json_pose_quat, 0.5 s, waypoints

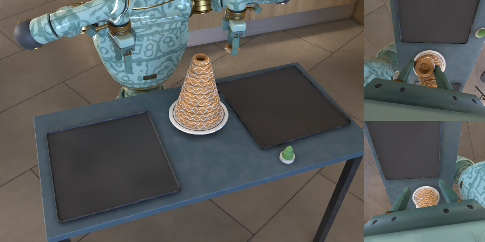R 429 -150 332, -1 0 -100, -99 -17 1, 72. L 388 256 288, 0 0 -100, 99 -17 0, 51. Base. Camera 1516 -326 1084, -69 24 -68, 32 95 0
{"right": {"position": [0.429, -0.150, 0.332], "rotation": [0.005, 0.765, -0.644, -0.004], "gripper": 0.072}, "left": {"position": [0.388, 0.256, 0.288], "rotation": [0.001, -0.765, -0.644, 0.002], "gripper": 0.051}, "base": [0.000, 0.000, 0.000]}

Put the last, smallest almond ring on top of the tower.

{"right": {"position": [0.429, -0.177, 0.326], "rotation": [0.008, 0.765, -0.644, -0.002]}, "left": {"position": [0.416, 0.159, 0.332], "rotation": [-0.001, -0.765, -0.644, 0.002], "gripper": 0.043}}
